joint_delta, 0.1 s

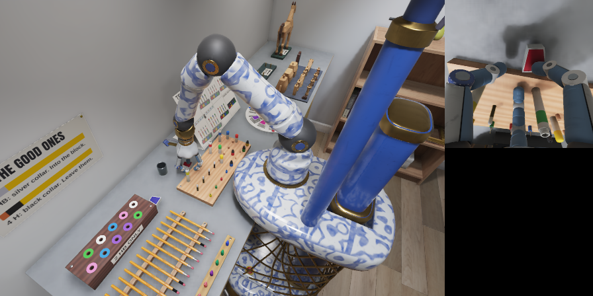R joints -25 41 -20 120 33 24 87, 445 59 37, 0 0 -100, -30 -95 0, 40, tips 0 -28 147, 24 15 147, -24 14 147. Torso joints 580. Base. Camera 10 593 822, 33 -63 -70, -88 -47 2

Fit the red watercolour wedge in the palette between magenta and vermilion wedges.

R500509502490502500501501t500500500i500500500m500500500 B500500500
